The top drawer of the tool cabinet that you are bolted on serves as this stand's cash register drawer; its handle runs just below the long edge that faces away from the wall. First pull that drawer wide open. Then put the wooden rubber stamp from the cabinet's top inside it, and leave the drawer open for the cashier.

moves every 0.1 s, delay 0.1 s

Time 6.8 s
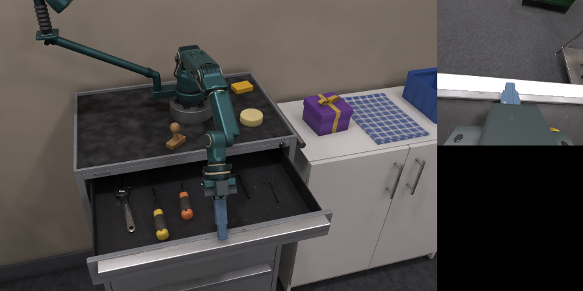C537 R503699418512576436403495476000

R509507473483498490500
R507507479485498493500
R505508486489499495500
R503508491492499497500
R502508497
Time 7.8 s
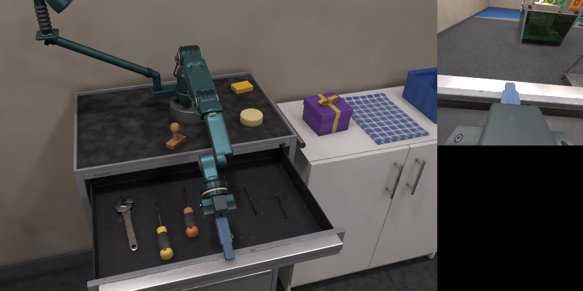C537 R507699406522553418403501474000

R490476513511500503540
R480466520514500506540
R470465532518501508523
R464466542520501509500
R462469550521501508500
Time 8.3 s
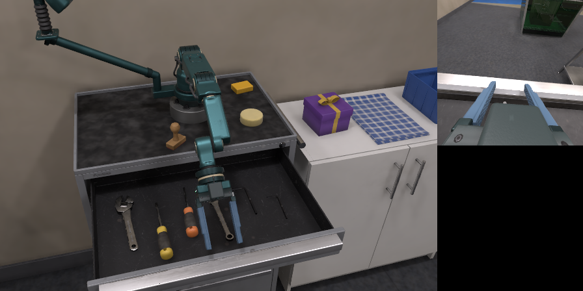C537 R501690413518567428403499474063

R463472556521501508500
R465475560520501507500
R468477563519501507500
R469479565518500506500
R472481566517500505500
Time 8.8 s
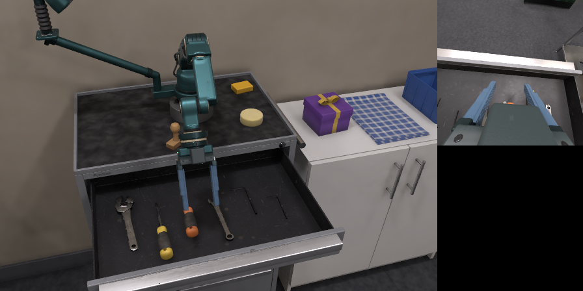C537 R487679435510585448403496475063

R473483568517500505500
R475485569516500504500
R477487570516500504500
R479488571516501503500
R481490571516501503500
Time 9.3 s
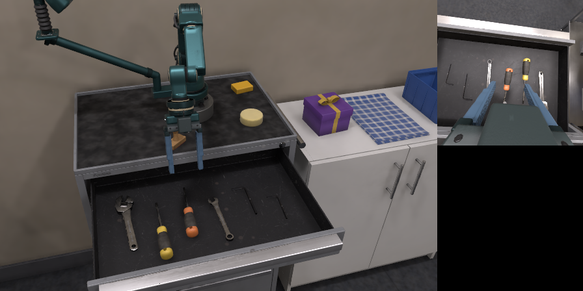C537 R477673461505594467403496474063

R482491572515501503500
R483494572515500503500
R485495573515500503500
R487496572515500502500
R488496569514500502500
